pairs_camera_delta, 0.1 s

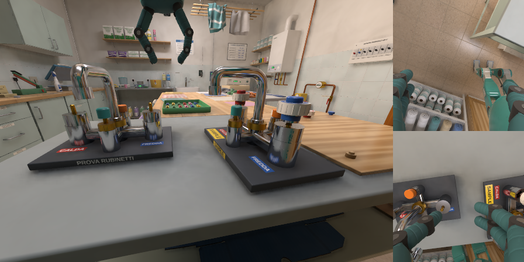R -68 -175 324, 3 94 35, 99 -6 9, 47, tips 0 -33 145, 12 31 146, -12 31 147. L -428 -59 -141, 0 94 34, 87 -17 47, 126, tips 0 75 145, 12 -74 147, -12 -74 147. Base. Head -30 20. Camera 1012, 0 -94 -34

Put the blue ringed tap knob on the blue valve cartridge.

R: position x=+56 y=+7 z=+30 rotation rx=+0.0 ry=+1.4 rz=+0.5 grip=+1 thumb thumb_x=+0 thumb_y=+0 thumb_z=+0 index index_x=+0 index_y=+0 index_z=+0 middle middle_x=+0 middle_y=+0 middle_z=+0 | L: position x=+0 y=+0 z=+0 | base forward=+0 left=+0 turn_left=+0.0
